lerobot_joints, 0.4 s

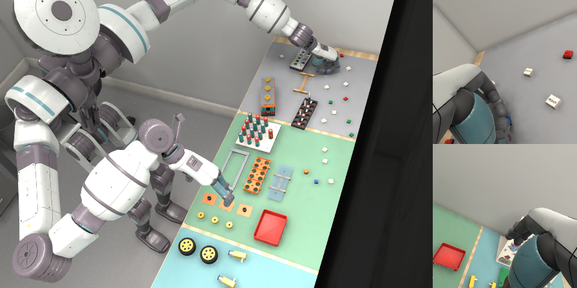R joints 101 48 -66 126 -120 97 -110, 629 -121 408, 0 0 -100, 100 0 0, 119, tips 21 -14 152, 30 130 154, 6 130 155. L joints 51 82 -62 78 54 -32 55, 601 801 11, 0 0 -100, -81 -58 0, 0, tips 24 -47 133, 28 -68 135, 9 -53 89. Torso joints 514. Base. Camera 1128 -562 1558, -40 42 -82, 83 54 -14
{"right_j1.pos": 100.5, "right_j2.pos": 47.8, "right_j3.pos": -66.0, "right_j4.pos": 125.7, "right_j5.pos": -119.9, "right_j6.pos": 97.2, "right_j7.pos": -110.4, "right_grip.pos": 100, "right_thumb_x.pos": 21.3, "right_thumb_y.pos": -13.6, "right_thumb_z.pos": 151.9, "right_index_x.pos": 30.0, "right_index_y.pos": 129.6, "right_index_z.pos": 153.6, "right_middle_x.pos": 5.7, "right_middle_y.pos": 130.2, "right_middle_z.pos": 154.5, "left_j1.pos": 51.3, "left_j2.pos": 81.8, "left_j3.pos": -61.9, "left_j4.pos": 78.2, "left_j5.pos": 54.1, "left_j6.pos": -32.4, "left_j7.pos": 55.2, "left_grip.pos": 0, "left_thumb_x.pos": 24.3, "left_thumb_y.pos": -46.5, "left_thumb_z.pos": 133.0, "left_index_x.pos": 27.9, "left_index_y.pos": -67.8, "left_index_z.pos": 135.2, "left_middle_x.pos": 8.8, "left_middle_y.pos": -53.3, "left_middle_z.pos": 89.3, "t1.pos": 513.9, "forward.pos": 0.0, "left.pos": 0.0, "turn_left.pos": 0.0}

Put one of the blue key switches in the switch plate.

{"right_j1.pos": 100.5, "right_j2.pos": 47.8, "right_j3.pos": -66.0, "right_j4.pos": 125.7, "right_j5.pos": -119.9, "right_j6.pos": 97.2, "right_j7.pos": -110.4, "right_grip.pos": 100, "right_thumb_x.pos": 21.2, "right_thumb_y.pos": -13.5, "right_thumb_z.pos": 151.9, "right_index_x.pos": 30.0, "right_index_y.pos": 129.5, "right_index_z.pos": 153.6, "right_middle_x.pos": 5.7, "right_middle_y.pos": 130.2, "right_middle_z.pos": 154.5, "left_j1.pos": 51.3, "left_j2.pos": 81.8, "left_j3.pos": -61.9, "left_j4.pos": 78.2, "left_j5.pos": 54.1, "left_j6.pos": -32.4, "left_j7.pos": 55.2, "left_grip.pos": 0, "left_thumb_x.pos": 24.2, "left_thumb_y.pos": -51.3, "left_thumb_z.pos": 131.2, "left_index_x.pos": 28.1, "left_index_y.pos": -64.2, "left_index_z.pos": 133.4, "left_middle_x.pos": 8.9, "left_middle_y.pos": -53.3, "left_middle_z.pos": 83.3, "t1.pos": 513.9, "forward.pos": 0.1, "left.pos": 0.0, "turn_left.pos": 0.0}
